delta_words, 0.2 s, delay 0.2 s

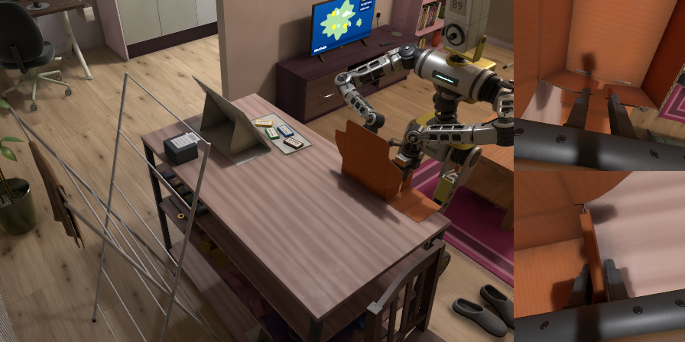R 398 1174 1496, -39 89 -23, -61 -7 79, 20. L 558 1118 1315, -6 100 -4, 79 7 60, 27. Base. Camera 2058, -1 63 78, 100 1 0

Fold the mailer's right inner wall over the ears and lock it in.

R left 1 up 3 near 1 tipnear 4 tipright 2 L right 1 down 10 near 1 tipaway 0 open 3 B500500500
